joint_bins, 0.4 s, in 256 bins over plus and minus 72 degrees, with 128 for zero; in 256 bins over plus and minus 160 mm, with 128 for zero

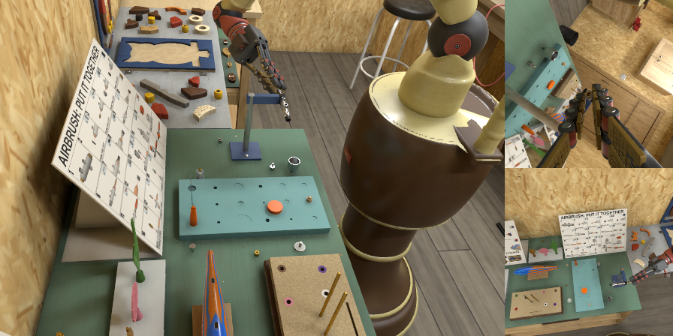R joints 26 30 37 83 40 100 -104, 449 -7 178, -39 89 -24, -59 -4 81, 10. Torso joints 255. Base. Camera 634 855 713, -13 -72 -68, -99 9 10

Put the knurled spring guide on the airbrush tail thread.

127 127 128 129 129 128 128 12 128 128 128 128
